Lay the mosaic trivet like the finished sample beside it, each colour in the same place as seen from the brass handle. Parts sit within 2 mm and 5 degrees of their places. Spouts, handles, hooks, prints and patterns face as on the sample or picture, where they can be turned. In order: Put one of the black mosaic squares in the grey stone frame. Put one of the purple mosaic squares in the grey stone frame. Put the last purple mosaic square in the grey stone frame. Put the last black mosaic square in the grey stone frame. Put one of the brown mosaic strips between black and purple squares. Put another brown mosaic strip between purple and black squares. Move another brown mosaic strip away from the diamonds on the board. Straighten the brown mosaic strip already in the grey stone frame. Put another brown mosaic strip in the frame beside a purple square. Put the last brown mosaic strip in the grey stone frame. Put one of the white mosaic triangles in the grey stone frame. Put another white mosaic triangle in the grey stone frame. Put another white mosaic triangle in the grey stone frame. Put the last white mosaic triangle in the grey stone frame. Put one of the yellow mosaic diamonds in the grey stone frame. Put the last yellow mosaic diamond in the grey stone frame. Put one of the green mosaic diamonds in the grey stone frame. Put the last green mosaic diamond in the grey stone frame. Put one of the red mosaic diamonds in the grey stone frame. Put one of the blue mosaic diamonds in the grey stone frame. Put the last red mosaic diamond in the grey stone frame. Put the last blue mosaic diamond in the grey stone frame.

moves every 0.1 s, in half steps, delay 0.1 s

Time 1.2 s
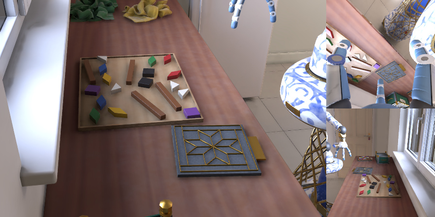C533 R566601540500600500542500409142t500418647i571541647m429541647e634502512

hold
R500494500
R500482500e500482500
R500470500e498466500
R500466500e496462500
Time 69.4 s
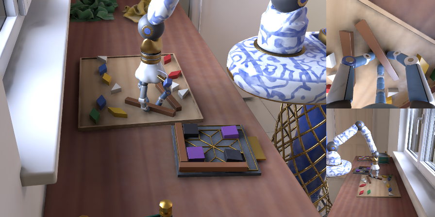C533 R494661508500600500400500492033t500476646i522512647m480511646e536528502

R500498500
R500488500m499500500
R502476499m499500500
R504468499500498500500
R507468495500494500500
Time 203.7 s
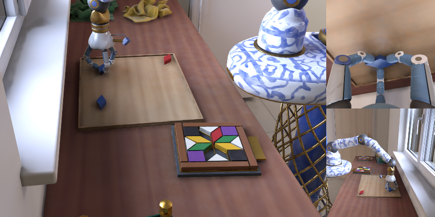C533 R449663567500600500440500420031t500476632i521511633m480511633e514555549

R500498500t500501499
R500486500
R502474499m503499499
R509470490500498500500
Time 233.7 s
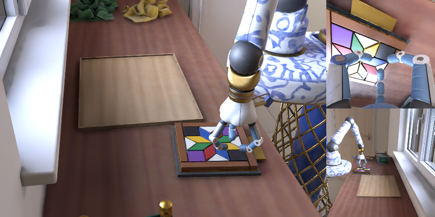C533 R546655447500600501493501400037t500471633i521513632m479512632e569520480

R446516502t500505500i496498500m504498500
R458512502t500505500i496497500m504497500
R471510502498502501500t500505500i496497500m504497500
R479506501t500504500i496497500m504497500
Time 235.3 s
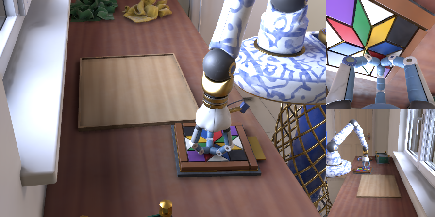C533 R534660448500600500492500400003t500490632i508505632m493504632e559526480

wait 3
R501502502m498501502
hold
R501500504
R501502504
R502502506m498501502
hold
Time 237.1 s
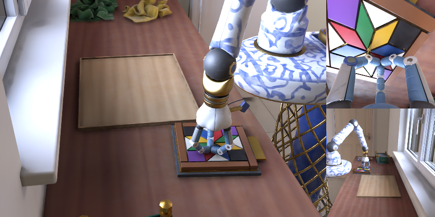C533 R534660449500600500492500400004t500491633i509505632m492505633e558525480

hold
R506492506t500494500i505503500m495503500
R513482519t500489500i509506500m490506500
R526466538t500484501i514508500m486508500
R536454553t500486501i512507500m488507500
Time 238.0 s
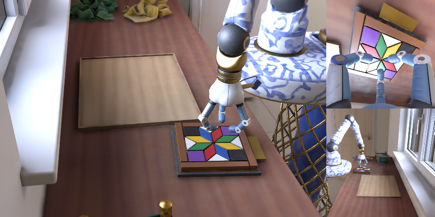C533 R544649463500600499492499400039t500472633i524514632m477514633e566512491

R514484521
hold
R501498502
hold
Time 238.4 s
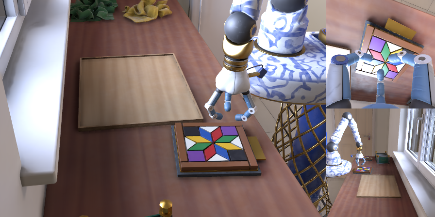C533 R547645468500600499492499400040t500472632i524514632m476514633e569508496

hold
hold
hold
hold
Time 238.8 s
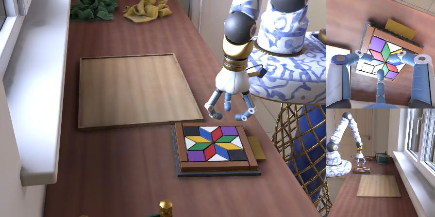C533 R547645468500600500492500400040t500472632i524514632m476514633e569508496

hold
hold
hold
hold
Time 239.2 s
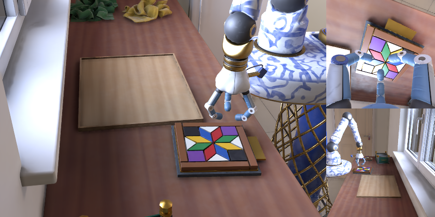C533 R547645468500600500492500400040t500472632i524514632m476514633e569508496

done
